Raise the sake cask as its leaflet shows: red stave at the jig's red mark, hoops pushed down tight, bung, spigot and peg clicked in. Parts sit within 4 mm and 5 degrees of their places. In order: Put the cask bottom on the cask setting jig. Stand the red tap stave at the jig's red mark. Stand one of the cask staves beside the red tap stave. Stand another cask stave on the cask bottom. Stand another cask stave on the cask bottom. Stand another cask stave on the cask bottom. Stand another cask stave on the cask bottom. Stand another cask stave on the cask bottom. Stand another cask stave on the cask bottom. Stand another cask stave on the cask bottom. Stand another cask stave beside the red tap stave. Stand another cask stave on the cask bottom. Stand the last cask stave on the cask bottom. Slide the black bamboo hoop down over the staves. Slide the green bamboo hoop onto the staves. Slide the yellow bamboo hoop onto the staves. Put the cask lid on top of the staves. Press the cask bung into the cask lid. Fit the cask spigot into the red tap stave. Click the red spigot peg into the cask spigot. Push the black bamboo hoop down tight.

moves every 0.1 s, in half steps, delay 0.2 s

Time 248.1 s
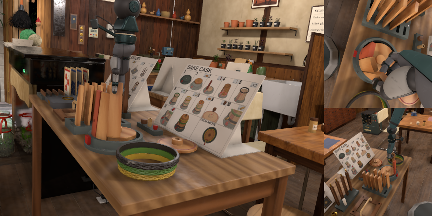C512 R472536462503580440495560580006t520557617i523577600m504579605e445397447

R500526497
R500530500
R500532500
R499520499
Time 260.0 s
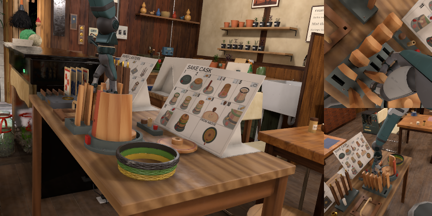C512 R446547514448580469568560541013t517550620i523578599m503580605e429414472

Rt502507496
R501500499
Rt502507496
Rt501507496
Rt501507496
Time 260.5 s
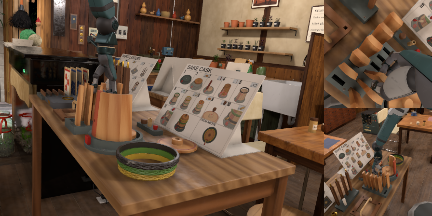C512 R446547514449580469568560541009t519555618i523578599m503580605e429414472

Rt501507496
Rt501507496
Rt501506496i500499500m500499500
hold
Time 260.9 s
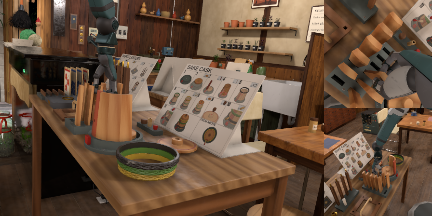C512 R446547514449580469569560541006t519558616i523578599m503581605e429414472

hold
R500480500
R503458497500496500500
R513438485500486500500
R527430468499472501500
R543444455499452501500
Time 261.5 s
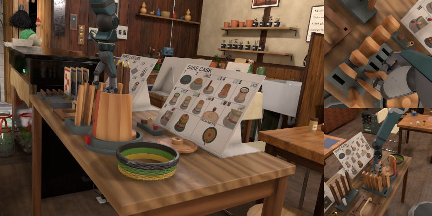C512 R446542514449580469568560542006t519559616i523579599m503581605e428411471

R549468450500436500500
R546486453500428500500
R542496460499428501500
R540500464499428501500
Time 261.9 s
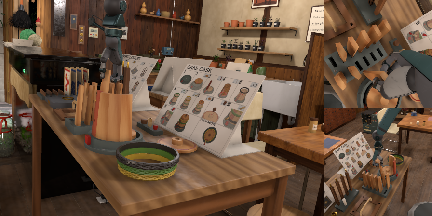C512 R454531504462580454550560562006t519559616i523579599m503581605e431402464

R540500464500428500500
R537500464500428500500
R537500464500428500500
R539500465500428500500
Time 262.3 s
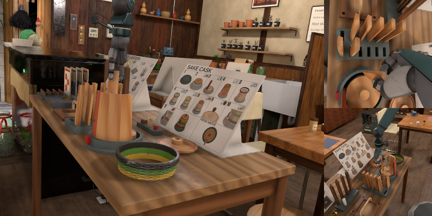C512 R464531495492580440511560579006t519559616i523579599m503581605e435401461

R540500464500428500500
R540500464500428500500
R540500464499428501500
R539500465499428501500
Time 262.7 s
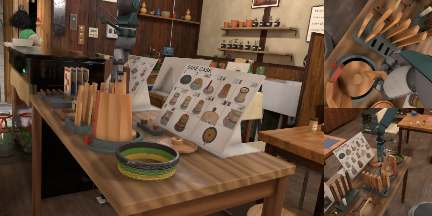C512 R474531488524580445468560573006t519559616i523579599m503581605e438401458

R540500464500432500500
R540508461500448500500
R539518457500468500500
R533522462
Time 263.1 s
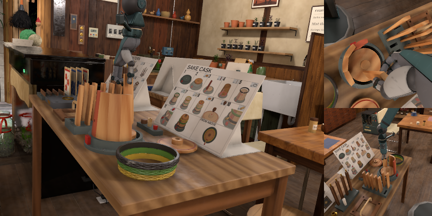C512 R484531481549580465435560547006t519559616i523579599m503581605e441400454

R525518471500500500500
R513510485500504500500
hold
hold
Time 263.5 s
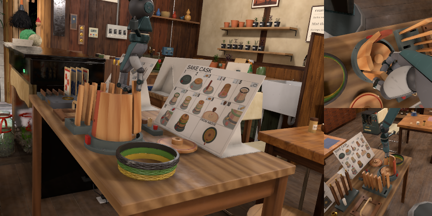C512 R491535473553580472429560537006t519559616i523579599m503581605e446402450

hold
hold
R490504498500496500500
R483508497500492500500
R489514497
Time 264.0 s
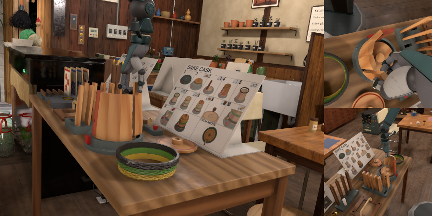C512 R492535472553580471430560538006t519559616i523579599m503581605e447403449

R497518497500498500500
R501524499
R503526500
R506530497
